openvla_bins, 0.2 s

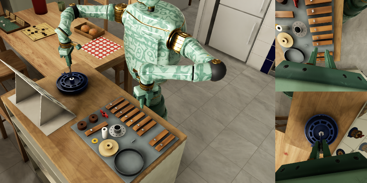R -412 -171 1466, -3 75 66, -11 66 -75, 11. L 36 66 1213, -4 74 67, 90 -26 35, 24. Base. Camera 1033, 4 -75 -66

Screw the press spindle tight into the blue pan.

128 129 128 125 190 183 0 128 128 128 128 128 128 56 128 128 128
